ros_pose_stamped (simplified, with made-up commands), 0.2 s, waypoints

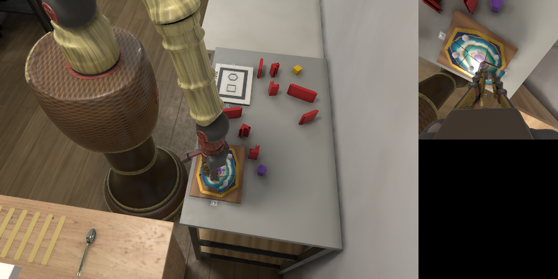R 405 -302 948, 0 0 -100, 41 -91 0, 15. Base. Camera 398 -677 1792, 0 51 -86, 100 1 0
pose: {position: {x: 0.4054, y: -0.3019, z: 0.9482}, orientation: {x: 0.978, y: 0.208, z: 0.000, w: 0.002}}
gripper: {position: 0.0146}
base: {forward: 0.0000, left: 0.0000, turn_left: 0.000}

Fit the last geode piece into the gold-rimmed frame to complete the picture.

pose: {position: {x: 0.3994, y: -0.2988, z: 0.9284}, orientation: {x: 0.977, y: 0.212, z: 0.000, w: 0.002}}
gripper: {position: 0.0000}
